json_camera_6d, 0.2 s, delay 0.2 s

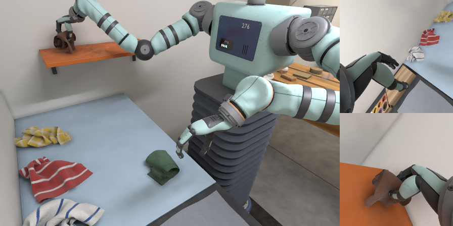R -476 -340 919, -28 77 58, -91 -40 9, 17, tips 9 22 104, 18 51 105, 3 52 105. L 55 95 503, -27 85 44, 90 7 43, 52, tips 12 -7 105, 18 -71 106, 4 -72 105. Base. Camera 1414, 3 -84 -53
{"right": {"position": [-0.476, -0.340, 0.919], "rotation": [-0.300, 0.500, -0.813, -0.912, -0.400, 0.091], "gripper": 0.017, "thumb": [0.009, 0.022, 0.104], "index": [0.018, 0.051, 0.105], "middle": [0.003, 0.052, 0.105]}, "left": {"position": [0.055, 0.095, 0.503], "rotation": [-0.334, -0.515, 0.790, 0.903, 0.066, 0.425], "gripper": 0.052, "thumb": [0.012, -0.007, 0.105], "index": [0.018, -0.071, 0.106], "middle": [0.004, -0.072, 0.105]}, "base": [0.000, 0.000, 0.000]}

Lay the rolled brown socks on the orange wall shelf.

{"right": {"position": [-0.462, -0.327, 0.922], "rotation": [-0.299, 0.505, -0.810, -0.899, -0.433, 0.063], "gripper": 0.002, "thumb": [0.014, 0.035, 0.101], "index": [0.017, 0.042, 0.102], "middle": [0.003, 0.047, 0.103]}, "left": {"position": [0.055, 0.095, 0.503], "rotation": [-0.334, -0.514, 0.790, 0.903, 0.067, 0.425], "gripper": 0.052, "thumb": [0.012, -0.007, 0.105], "index": [0.018, -0.071, 0.106], "middle": [0.004, -0.072, 0.105]}, "base": [0.000, 0.000, 0.000]}
